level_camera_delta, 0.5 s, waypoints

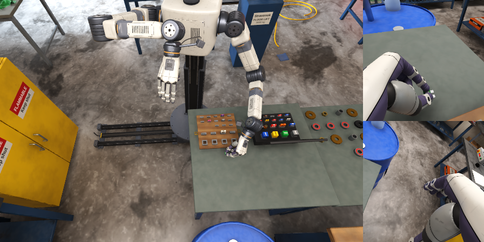R -53 639 525, 0 100 0, -21 0 -98, 96, tips 15 -12 123, 21 106 124, 4 106 125, -13 107 122, -28 104 102. L 223 1095 419, -64 77 -3, -1 4 100, 0, tips 15 -38 124, 16 -56 125, 7 -44 66, -10 -42 58, -21 -41 53. Base. Camera 2019, -3 86 50, 100 4 0

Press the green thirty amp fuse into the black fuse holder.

R500500500 L508465523446536483500t500496499i500503499m500500500r500500500l500500500 B500500500
